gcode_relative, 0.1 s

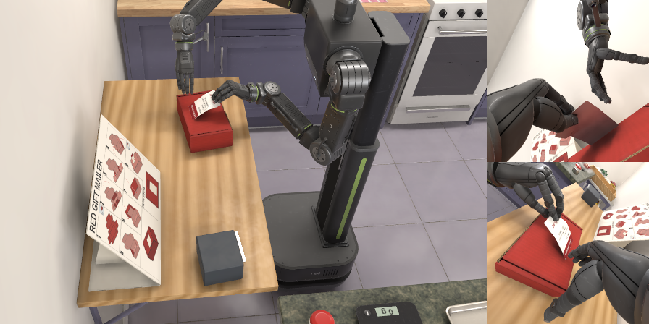R 532 -109 136, 0 -12 -99, 0 99 -12, 81, tips 12 -11 103, 18 89 104, 3 89 105, -10 90 102, -23 87 86. L 448 -16 138, 90 18 -41, -40 -8 -91, 0, tips 13 -32 105, 18 -41 105, 3 -41 106, -10 -38 102, -23 -40 92. Base. Camera 565 1305 1200, -12 -68 -72, -99 12 5

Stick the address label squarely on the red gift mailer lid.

T1 G91 G1 X-1.4 Y8.6 Z-4.0
T2 G91 G1 X-0.5 Y-0.1 Z-5.6 A0.0 B0.0 C0.0 S0.6
